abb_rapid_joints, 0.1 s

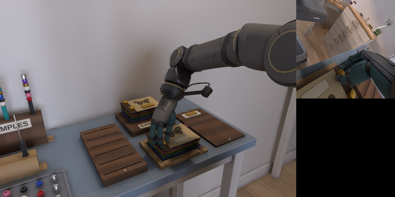R joints 29 41 22 72 19 87 -120, 495 -33 60, 1 0 -100, -28 96 0, 16, tips 13 25 105, 20 54 106, 5 54 105. Torso joints 426. Base. Camera 99 268 399, 77 -50 -40, -55 -84 -2
MoveAbsJ [29.3,40.8,21.9,72.0,18.6,86.8,-120.4], vmax, fine, tool0;
g_MoveTo 15.8;
Set_thumb [12.8,25.4,105.0];
Set_index [19.7,53.6,105.6];
Set_middle [5.4,54.2,105.4];
Set_torso [425.5];
Set_base [0.0,0.0,0.0];

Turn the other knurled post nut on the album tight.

MoveAbsJ [25.0,48.3,23.4,60.2,9.8,99.5,-131.6], vmax, fine, tool0;
g_MoveTo 7.1;
Set_thumb [12.8,28.4,104.5];
Set_index [19.7,48.4,105.7];
Set_middle [5.4,49.3,105.4];
Set_base [0.0,0.1,0.0];
